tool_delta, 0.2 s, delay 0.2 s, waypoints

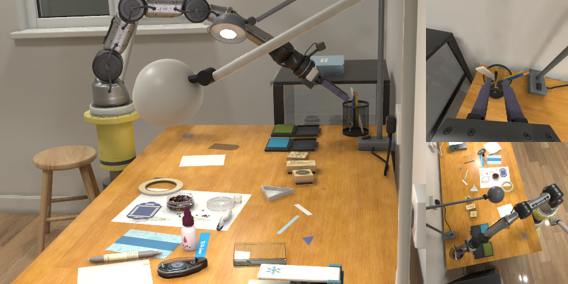R 378 480 1994, 78 62 -3, -5 1 -100, 25. Camera 1351, -2 29 96, 100 6 0

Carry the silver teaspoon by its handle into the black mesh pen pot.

R500502436500500500500
